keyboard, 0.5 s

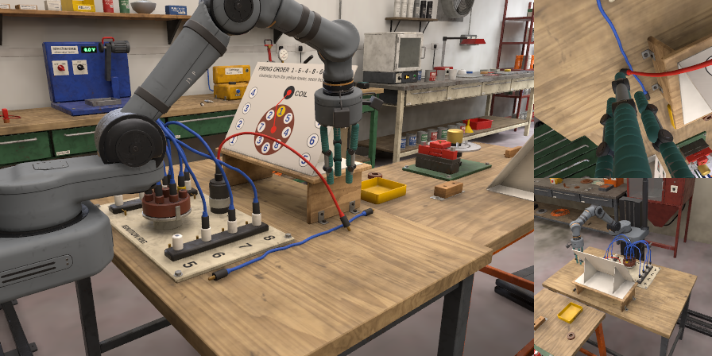R 163 288 974, 8 98 19, -84 -4 54, 33. Base. Camera 446, 0 29 96, 100 1 0

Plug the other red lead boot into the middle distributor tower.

> d6 f16 w2 e7 j2
